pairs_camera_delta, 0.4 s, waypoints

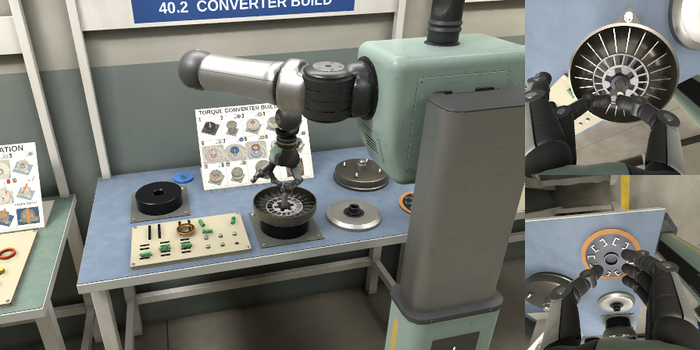R 624 -24 1528, -11 90 41, 22 43 -88, 27, tips 0 -23 145, 23 22 146, 0 21 146, -23 22 146. L 62 37 1435, -5 86 50, 85 30 -43, 5, tips 0 14 129, 23 -89 139, 0 -9 131, -23 -93 137. Base. Camera 827, -2 -88 -47

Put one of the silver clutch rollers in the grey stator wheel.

R: position x=+0 y=+0 z=+0 grip=+1 thumb thumb_x=+0 thumb_y=+0 thumb_z=+0 index index_x=+0 index_y=+0 index_z=+0 middle middle_x=+0 middle_y=-1 middle_z=-1 ring ring_x=+0 ring_y=+0 ring_z=+0 | L: position x=+16 y=+13 z=+21 rotation rx=-0.4 ry=+5.3 rz=+2.1 grip=-5 thumb thumb_x=+0 thumb_y=-13 thumb_z=-9 index index_x=+0 index_y=+3 index_z=+1 middle middle_x=+0 middle_y=+20 middle_z=-14 ring ring_x=+0 ring_y=+4 ring_z=+2 | base forward=+0 left=+0 turn_left=+0.0
